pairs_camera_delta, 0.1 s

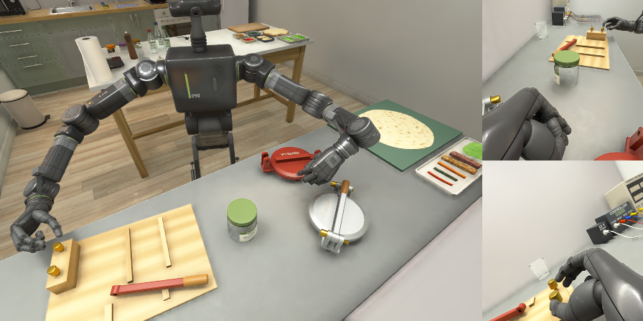R -513 209 597, 87 46 -18, -36 34 -87, 26, tips 15 26 124, 23 68 125, 6 68 125, -10 40 66, -21 39 59. L 197 44 740, -47 39 79, 55 -57 61, 0, tips 21 -44 80, 18 -48 125, 6 -44 74, -10 -40 66, -22 -38 60. Base. Camera 1593, -1 -73 -68

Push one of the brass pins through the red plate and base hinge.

R: position x=+1 y=+2 z=+0 grip=+1 thumb thumb_x=+0 thumb_y=+0 thumb_z=-1 index index_x=+0 index_y=+0 index_z=+0 middle middle_x=+0 middle_y=+0 middle_z=+0 ring ring_x=+0 ring_y=+0 ring_z=+0 little little_x=+0 little_y=+0 little_z=+0 | L: position x=+0 y=+0 z=+0 thumb thumb_x=+1 thumb_y=-1 thumb_z=+1 index index_x=+0 index_y=+0 index_z=+0 middle middle_x=+0 middle_y=+0 middle_z=+0 ring ring_x=+0 ring_y=+0 ring_z=+0 little little_x=+0 little_y=+0 little_z=+0 | base forward=+0 left=+0 turn_left=+0.0
